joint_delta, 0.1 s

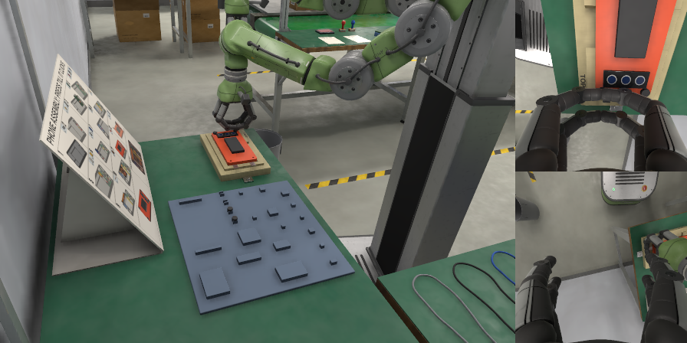R joints 6 -23 95 45 107 162 11, 470 -242 213, 0 0 -100, 0 100 0, 126, tips 18 -74 147, 18 74 147, -18 74 147, -18 -74 147. L joints -33 19 14 70 135 127 1, 485 -67 27, 1 -1 -100, 97 24 1, 0, tips 18 6 127, 18 -6 127, -18 -5 130, -18 6 130. Torso joints 748. Camera 558 938 537, -12 -83 -54, -99 12 5

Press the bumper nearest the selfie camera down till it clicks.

R500505499495500501500500 L503499490496515482509501t500494499i500510497m500510493r500490494 T499
